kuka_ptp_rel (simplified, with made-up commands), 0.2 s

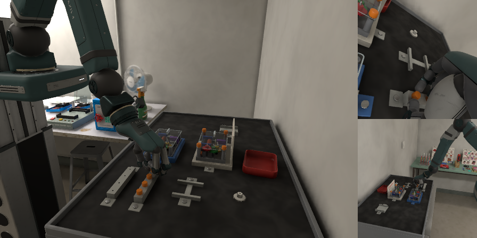R joints 26 43 118 -21 3, 550 -218 12, 7 0 -100, 88 -47 6, 7, tips 18 30 107, 18 61 108, 7 44 66. Torso joints 788. Base. Camera 711 -655 315, -21 92 -33, 97 23 1

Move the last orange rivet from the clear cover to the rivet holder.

PTP_REL {A1 0.00, A2 -0.03, A3 0.05, A4 -0.03, A5 0.00}
GRIP(7.8)
SET_thumb({thumb_x 0.0, thumb_y 1.3, thumb_z 0.2})
SET_index({index_x -1.1, index_y 2.3, index_z 0.2})
SET_middle({middle_x 0.0, middle_y -1.0, middle_z 3.5})
